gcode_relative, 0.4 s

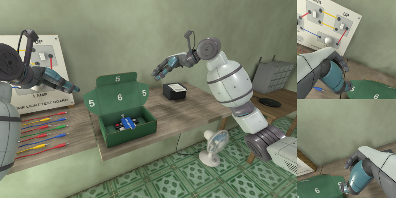R 884 -149 1030, 16 75 -64, 94 -31 -13, 49, tips 22 23 153, 30 93 155, 5 92 154. L 889 226 1029, 21 -75 -63, -91 -38 15, 34, tips 21 -31 153, 30 -85 155, 6 -85 154. Base. Camera 298 191 1250, 79 -40 -46, -44 -90 2

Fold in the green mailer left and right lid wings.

T1 G91 G1 X5.8 Y-4.9 Z-3.7 A0.9 B1.1 C-2.6 S49.0
T2 G91 G1 X0.0 Y0.0 Z0.0 A0.0 B0.0 C0.0 S34.3
